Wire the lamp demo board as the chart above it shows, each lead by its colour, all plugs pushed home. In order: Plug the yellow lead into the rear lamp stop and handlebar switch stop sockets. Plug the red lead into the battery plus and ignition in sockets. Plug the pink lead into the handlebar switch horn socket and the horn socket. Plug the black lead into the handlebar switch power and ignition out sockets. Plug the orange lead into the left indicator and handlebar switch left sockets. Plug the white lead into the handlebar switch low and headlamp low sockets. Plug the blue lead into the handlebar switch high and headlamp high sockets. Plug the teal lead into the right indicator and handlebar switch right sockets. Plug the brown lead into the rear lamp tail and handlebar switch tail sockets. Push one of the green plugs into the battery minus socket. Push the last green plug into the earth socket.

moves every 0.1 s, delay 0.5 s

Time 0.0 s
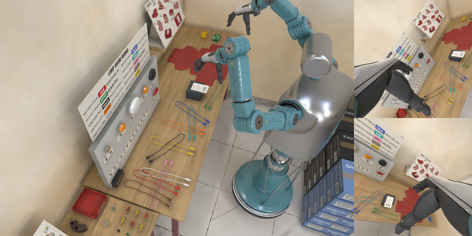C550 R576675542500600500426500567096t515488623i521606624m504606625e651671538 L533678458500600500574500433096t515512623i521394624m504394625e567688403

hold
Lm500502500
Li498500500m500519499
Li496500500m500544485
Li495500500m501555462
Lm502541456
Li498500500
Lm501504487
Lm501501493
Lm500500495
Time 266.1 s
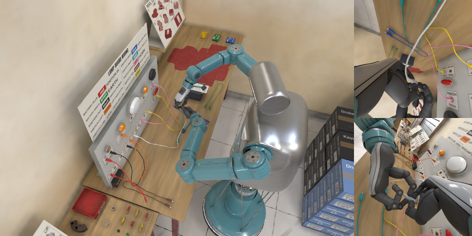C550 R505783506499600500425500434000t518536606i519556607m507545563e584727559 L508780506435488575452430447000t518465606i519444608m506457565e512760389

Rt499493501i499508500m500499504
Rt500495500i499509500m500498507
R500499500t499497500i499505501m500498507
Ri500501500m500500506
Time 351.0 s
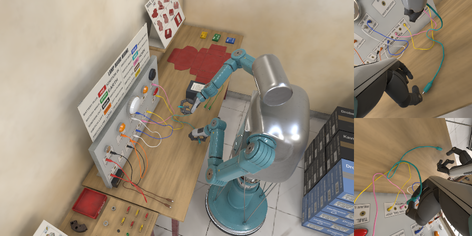C550 R503793516403518517501571429001t518535606i518556608m507545563e596743572 L533826475500600500600500490012t517472606i517433607m506457574e553793402

L500503500500500499500
hold
Lt501498500i500502500m500500499
Lt501494499i501505499m500500497
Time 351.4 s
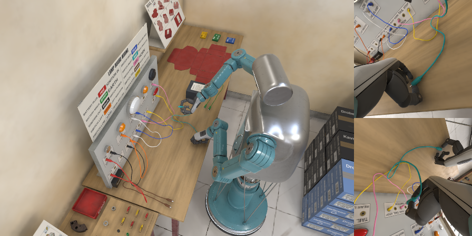C550 R503793516403518517501571429001t518535606i518556608m507545563e596743572 L535834476500600500600500506012t517472606i517434607m506457574e558794404

Lt502490497i502509497
L501501500t502486494i503513494m500500497
L501492500t502488495i502511495m500500497e495498500
L499480501500501500500t501491496i501509497m500500497
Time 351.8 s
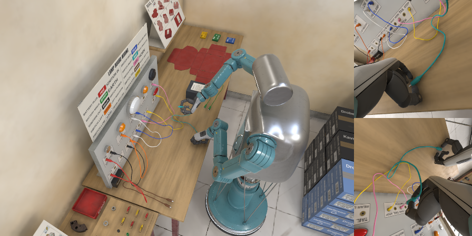C550 R503793516403518517501571429001t518535606i518556608m507545563e596743572 L535834476500600500600500507012t517472606i517434607m506457574e558794404

L493470505500506500500t501491497m500500497
L488463512500514500500t500491496i501511495m500500497
L481457520500526500500t501489495i502512494m500500497
L475453525500536500500i503513494m500500497e459476502
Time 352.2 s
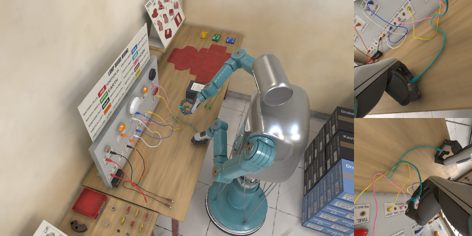C550 R503793516403518517501571429001t518535606i518556608m507545563e596743572 L535834476500600500600500506000t518463603i520441604m506457570e557794404

L473450527500541500500e455470501
L474448526500543500500t501488494m500499498
L472448521500543499500
R499499499 L469449514500541499500
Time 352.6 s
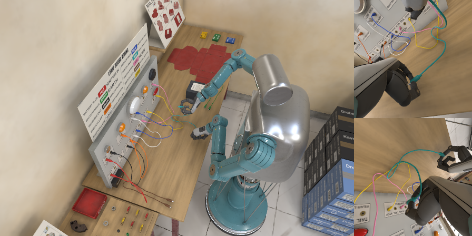C550 R503793516403518517501571429001t518535606i518556608m507545563e596743572 L531821479500600500600500491000t518462604i518441606m506457566e549790406

R492492494500501501500 L460457500501535499500
R483484489500502502500 L453466485501526499500
R474477485500504503500 L454475469501514500500
R468471481500505504500 L460481457t503488493i499513492m500499500
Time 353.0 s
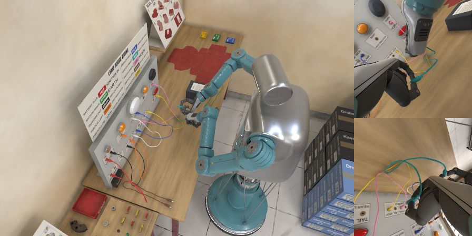C550 R503793516403518517501571429001t518535606i518556608m507545563e596743572 L520799490500600499576500436000t518462605i522442607m506456563e531776407

R463468481500505504500 L466483450
R459469484500506504500 L470484450
R453477494501506504500 L469487461
R450486504501505504500 L467489475
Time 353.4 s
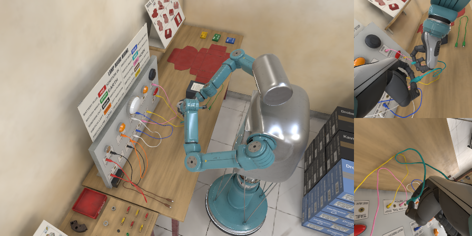C550 R498789513403516519498571429001t518535606i518556608m507545563e589743569 L503782488500600499540499408000t517462605i522442607m506456563e520764399

R452494511500504504500 L470491487
R459499513500503503500 L477494493
R468500512 L488497497
R478501509 L496499499
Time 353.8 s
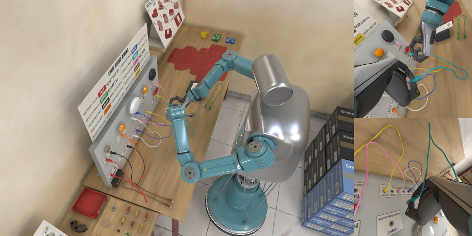C550 R481775506404510527488571430001t518535606i518556608m507545563e574740560 L488775467500600500539500408000t518462605i520442607m506455563e517760384

R489500505
hold
hold
R500501501
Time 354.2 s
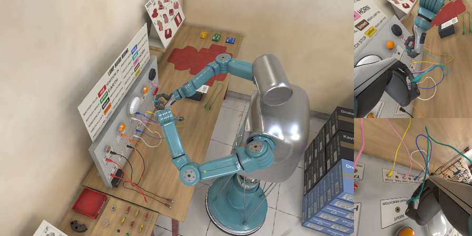C550 R462773511406506532481570431001t518535606i519556608m507545563e566739552 L477772462500600500539500408000t518462605i520442607m506455563e515756384

hold
hold
hold
hold
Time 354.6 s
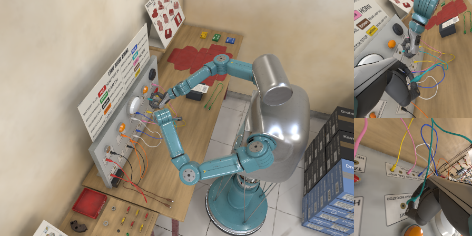C550 R457773512405506532481570431001t518535606i519556608m507545563e565738551 L476772462500600500539500408000t518462605i520442607m506455563e515756384

R496500501t502518490i505481484
R493500502
R493500502500499500500
R494500502 Lt503488494
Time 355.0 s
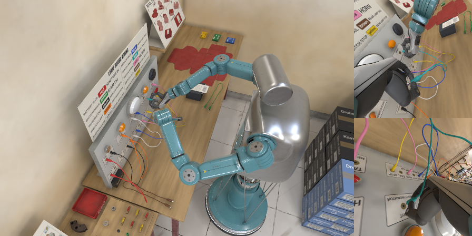C550 R457773512405506532481570432001t518535606i519556608m507545563e565738551 L476772462500600500539500408000t518462605i520442607m506455563e515756384

R495499502
R495500502
R495500501
R496500502
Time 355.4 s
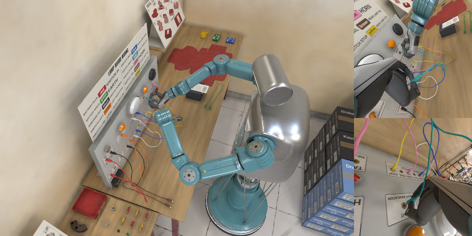C550 R456773513405506532481570432001t518535606i519556608m507545563e564738550 L476772462500600500539500408000t518462605i520442607m506455563e515756384

R496501503
R495501503
R494500504
R493500504
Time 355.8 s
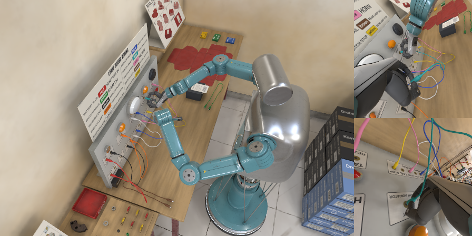C550 R453773514405505531481570431001t518534606i519556608m507545563e563737548 L476772462500600500539500408000t519462605i520442607m506455563e515756384

R492501505
R491501505
R491501506
R491501506501500500500t502518491i504482487
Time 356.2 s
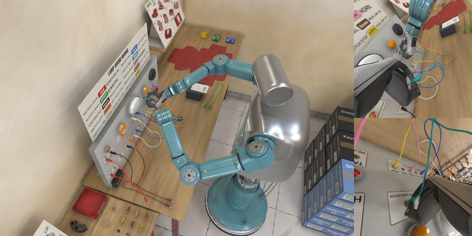C550 R452773514405506531482570431001t518534606i519556608m507545563e562737548 L477771462500600500539500408000t519462605i520442607m506455563e515756384

Rt503520488i504482489 Lt501489495i502513491
hold
hold
hold
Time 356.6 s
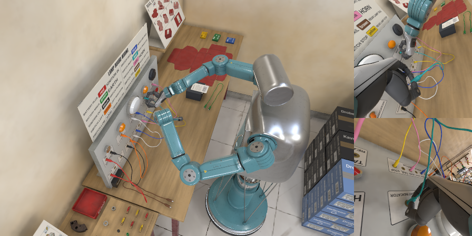C550 R451773514405506531482570431002t517534606i519556607m507545563e561736547 L477771462500600500539500408000t519462605i520442607m506455563e515756384

hold
hold
R496501503
R498501502
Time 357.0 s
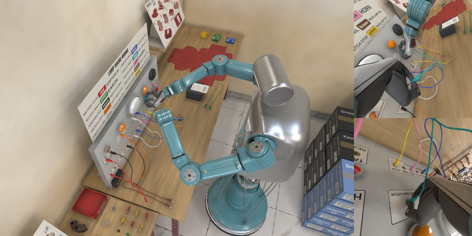C550 R451773514405505531482571432002t517534606i519556607m507545563e561736547 L477771462500600500539500408000t519462605i518442607m506455563e515756384

R499501501
R500501500
hold
hold
Rt502515491i503486491
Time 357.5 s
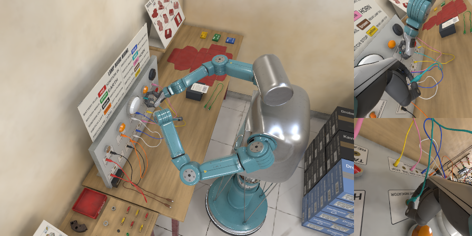C550 R451773514405505531482571432001t517534606i519556607m507545563e561736547 L477772462500600500539500408000t519462605i519442606m506455563e515756384

R500501500t501505497i501495497
Rt500499500i500501500
Rt500498500
Rt500497500i500502500
Rt500497500i500502499
Rt500494501i499507499m500500502
Rt500492501i499509500m500499505
Rt500496500m500498507
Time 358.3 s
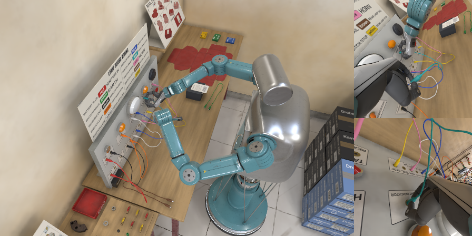C550 R451773514405505531482571432004t517532607i519557608m507545563e561736547 L476772462500600500539500408000t519462605i519442606m506455563e515756384

Rt500501499m500499507
Rm499500506
hold
R502499499
R511495492m500500501e504497506
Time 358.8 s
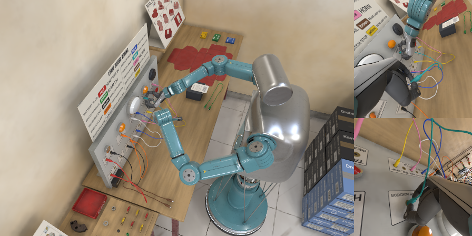C550 R451773514405505531482571432014t517525607i518564607m507544566e561736547 L476772462500600500539500408000t519462605i519442606m506455563e515756384

R522492484
R534489476
R543489472500498500500
R549493470500495501500
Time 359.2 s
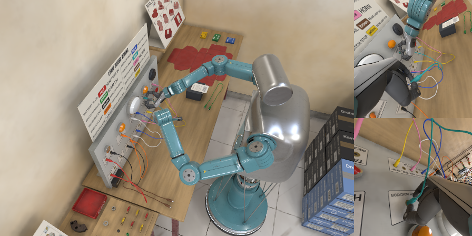C550 R451773514405505531482571432013t517527606i518567608m506544573e562736547 L476772462500600500539500408000t519462605i519442606m506455563e515756384

R550497468500492501500 L501501498500501500500
R542501459500489501500 L505506488500503500500
R533504450500487501500 L510513476500506500500
R526505443500487501500 L514519465500509499500t500489495
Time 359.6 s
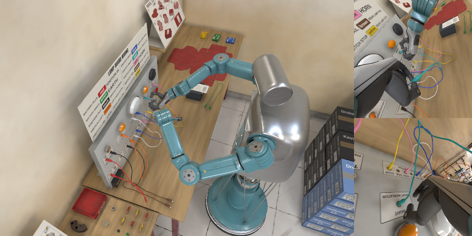C550 R462769506405505530482571432013t517527606i518567608m506543574e566737553 L476772462500600500539500408000t519462605i519442606m506455563e515756384

R522506441500487501500 L516521461500511499500
R520506442500487502500 L514518466500510500500
R520505443500486502500e483506475 L511514475500508500500
R518504447500487501500 L506508487500505499500
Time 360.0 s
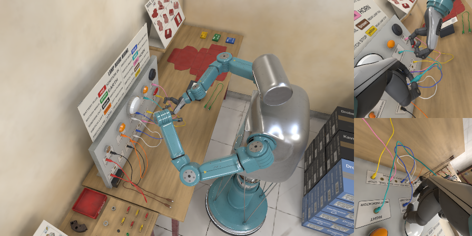C550 R481768490402504518490570430013t517527606i518567608m506543574e569740555 L478773459500600500536500407000t519462605i519442606m506455563e517759379

R516504453500488501500
R513504464500490501500
R509502475500493501500 L500499500
R505501486
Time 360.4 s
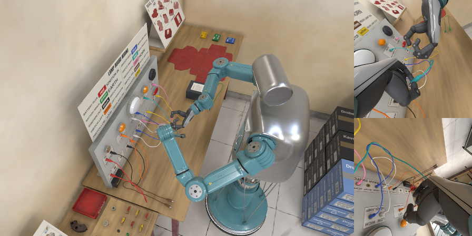C550 R491771464400502498502571429013t517527606i518567608m506543574e562744545 L484781444499600500522500402000t519462605i519442607m506455563e523763364

Lt500489495i503514490
hold
hold
hold
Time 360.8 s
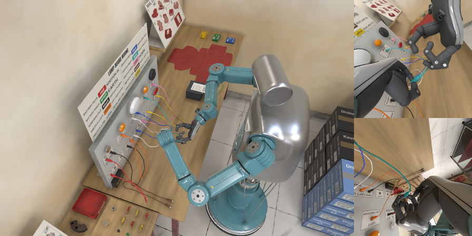C550 R498772445402500482512571430013t517527606i518567608m506543574e558746537 L485783442500600500519500402000t519462605i519442607m506455563e524763364

hold
R492508499499500502500
R484516497499501505500
R480518496499502506500
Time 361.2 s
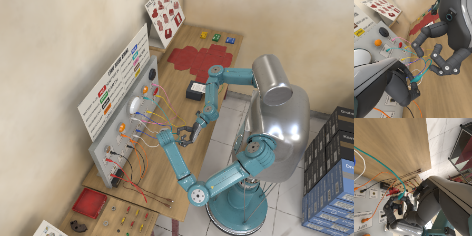C550 R498772443402500481513571431013t517527606i518567608m506543574e557746536 L485782441500600500519500402000t518463605i519442607m506455563e523763364

R480515496499502506500
R483509496499501504500
R487504497
R492501499
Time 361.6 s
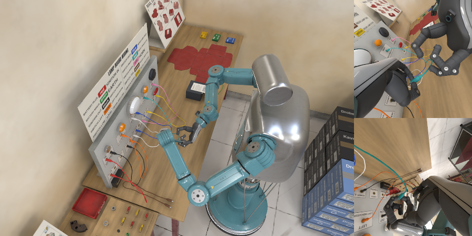C550 R496774443402498481512570430013t517527606i518567608m506543574e558750535 L485782441500600500519500402000t518463605i519442607m506455563e523763364

hold
hold
hold
Rt500505500i500495500
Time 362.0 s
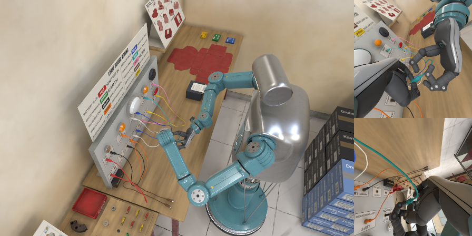C550 R488779441402490483505570429013t517527606i518567608m506543574e558755530 L485782441500600500519500402000t518463605i519442607m506455563e523763364

hold
Ri500495500
Ri501495500
Rt500501500i501495500
Rt500502500i500495500
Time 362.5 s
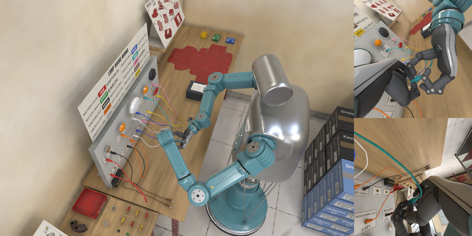C550 R487779441402490483505570429013t517528606i518566608m506543574e558755530 L485782441500600500519500402000t518463605i519442607m506455563e523763364

Rt500503500i500495500
Rt500499500i500499500
Rt501506497i501493496m500500499
Rt502513492i503487491m500500497
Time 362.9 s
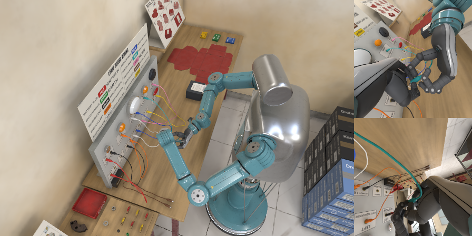C550 R487779441402490483505570429005t517532607i518560608m506543574e558755530 L485782441500600500519500402000t518463605i519442607m506455563e524763364

Rt503519489i504483488
Rm500500497
Rt502519489i504481488m500500497
Rm500500497
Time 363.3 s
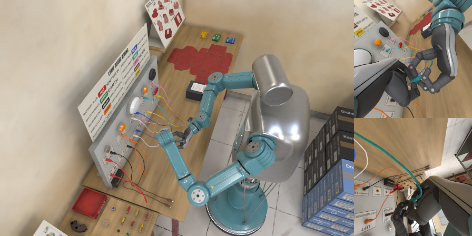C550 R487779441402490483505570429003t517533607i518557609m506543574e558755530 L485782441500600500519500402000t518463605i519442607m506455563e523763364

Ri504481487m500500497
Rm500500497
hold
Rm500500497 Lt501494498i501508495
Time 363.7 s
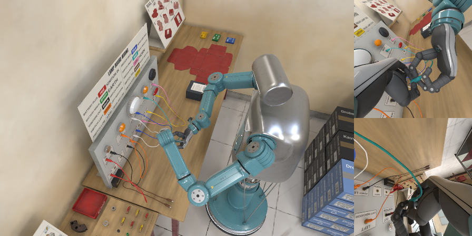C550 R487779441402490483505570429000t518535606i518557608m506543570e558755530 L485782441500600500519500402000t518462605i519442607m506455563e523763364

Lt500500499i500501500
Lt500501500i500499500
R500500500m500501498 Lt500502500i500498500
Lt500502500i500498500
Lt500503501i500498500
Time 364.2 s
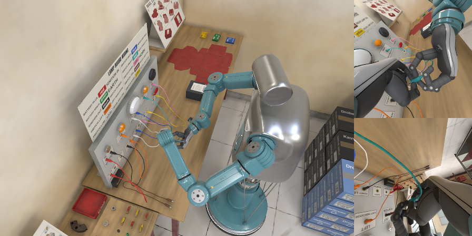C550 R487779441402490483505570429000t518535606i519556609m506544566e558755530 L485782441500600500519500402000t517463605i519442607m506455563e523763364

Lt500506500i499494500m500501504
Lt500506500m500500506
Lm500500506
Lt500502501i499499501m500500506
Lm500501505
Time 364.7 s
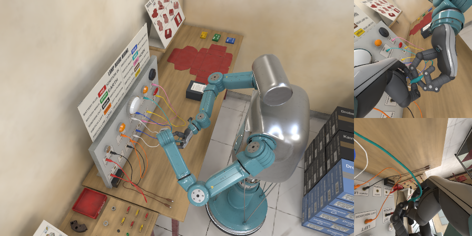C550 R487779441402490483505570429001t517535606i519556609m506545563e558755530 L485782441500600500519500402003t517465606i519439607m506455563e523763364

Lm500501504
L500492500
L500478500
L493475499500494500500
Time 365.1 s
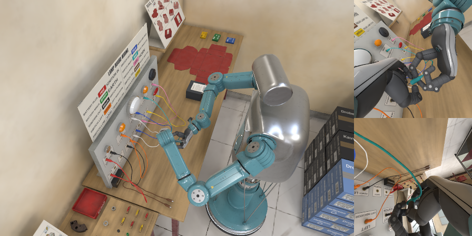C550 R487779441402490483505570429001t517535606i519556609m506545563e558755530 L485782441500600500519500402012t517471606i518434607m506455569e524763364

L482484495500484500500
R501500508500501500500 L473500492500474500500
R502499522500504499500 L470517491500465500500
R502498538501507498500 L472526492500462500500
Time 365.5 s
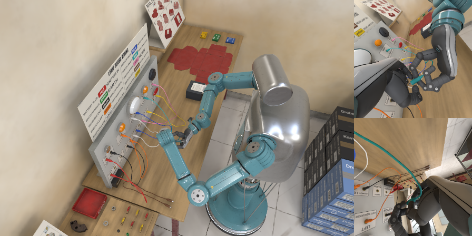C550 R487779441402490483505570429001t517535606i519556609m506545563e558755530 L485780441500600500519500402012t517472607i517434608m506457574e522761364

R503497551501510497500 L476525493500465501500
R497503556500513496500 L484517496500475501500
R487513555500514495500 L493508498500488501500
R475525546500514496500
